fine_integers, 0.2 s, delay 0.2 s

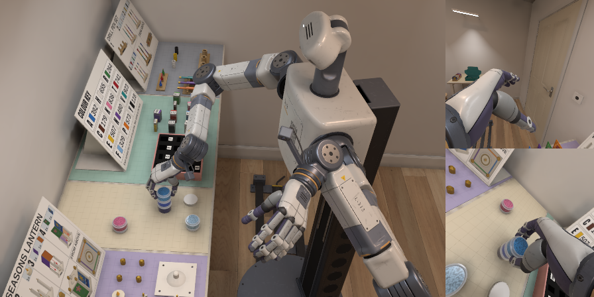R 495 -128 881, 0 1 -100, 99 -11 0, 42, tips 15 17 124, 24 74 125, 5 74 125, -10 43 56, -22 42 51. L 373 466 1403, 81 18 -56, -10 -90 -43, 96, tips 15 12 123, 21 -106 124, 4 -106 125, -13 -107 122, -28 -104 102. Base. Camera 574 1041 2192, -17 -71 -69, -98 20 3
49538,-12834,88143,-23411,-20918,-106,4203,1500,1716,12406,2439,7413,12530,530,7426,12512,-1001,4257,5606,-2194,4176,5058,37291,46553,140308,-24672,4061,-12423,9600,1501,1197,12309,2112,-10564,12424,395,-10617,12530,-1256,-10691,12154,-2815,-10437,10222,0,0,0

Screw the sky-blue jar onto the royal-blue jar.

49563,-12742,88113,-23377,-20987,-72,5164,1483,1150,12402,2428,7980,12538,527,7988,12534,-1013,4281,5601,-2158,4178,5047,37403,46558,140269,-24680,4063,-12412,9600,1500,1195,12310,2112,-10563,12425,395,-10616,12531,-1257,-10692,12153,-2816,-10436,10223,1,8,2
